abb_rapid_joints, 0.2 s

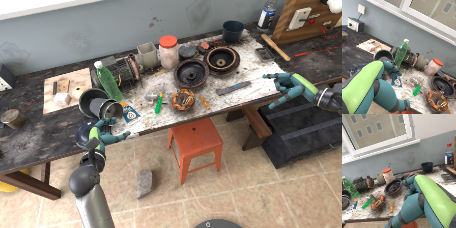R joints -3 41 -1 121 56 -38 46, 519 -218 255, 34 78 -53, 94 -25 23, 72, tips 15 -12 123, 15 106 124, 6 44 74, -10 40 66, -22 39 59. L joints -2 20 18 113 48 -53 45, 548 314 211, 51 -71 -49, -82 -57 -3, 62, tips 15 -8 124, 24 -83 126, 6 -86 125, -10 -40 66, -21 -39 59. Camera 161 197 779, 56 -10 -82, -25 -97 -5
T_ROB_R: MoveAbsJ [-2.8,40.8,-0.7,120.9,56.4,-37.7,46.2], vmax, fine, tool0;
T_ROB_R: g_MoveTo 71.9;
T_ROB_R: Set_thumb [15.1,-12.3,123.0];
T_ROB_R: Set_index [15.3,105.5,123.8];
T_ROB_R: Set_middle [6.0,43.6,74.2];
T_ROB_R: Set_ring [-9.8,39.9,66.1];
T_ROB_R: Set_little [-21.7,39.2,59.4];
T_ROB_L: MoveAbsJ [-1.9,19.6,17.7,113.5,47.5,-52.5,44.9], vmax, fine, tool0;
T_ROB_L: g_MoveTo 61.7;
T_ROB_L: Set_thumb [15.1,-7.6,124.3];
T_ROB_L: Set_index [23.6,-82.9,125.7];
T_ROB_L: Set_middle [5.8,-85.7,125.3];
T_ROB_L: Set_ring [-10.0,-40.1,66.4];
T_ROB_L: Set_little [-21.1,-39.3,59.4];

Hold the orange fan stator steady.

T_ROB_R: MoveAbsJ [4.7,39.7,-7.3,119.7,49.1,-43.8,46.4], vmax, fine, tool0;
T_ROB_R: g_MoveTo 71.7;
T_ROB_R: Set_thumb [14.9,-12.0,123.1];
T_ROB_R: Set_index [15.4,105.7,124.1];
T_ROB_R: Set_middle [5.9,43.3,74.7];
T_ROB_R: Set_ring [-9.8,40.1,66.2];
T_ROB_R: Set_little [-21.4,38.9,60.0];
T_ROB_L: MoveAbsJ [-1.4,21.5,13.5,111.2,51.4,-47.8,35.9], vmax, fine, tool0;
T_ROB_L: g_MoveTo 42.0;
T_ROB_L: Set_thumb [15.1,-19.1,124.4];
T_ROB_L: Set_index [23.6,-75.1,125.7];
T_ROB_L: Set_middle [5.8,-74.3,125.3];
T_ROB_L: Set_ring [-10.1,-40.3,66.4];
T_ROB_L: Set_little [-21.6,-39.2,59.3];
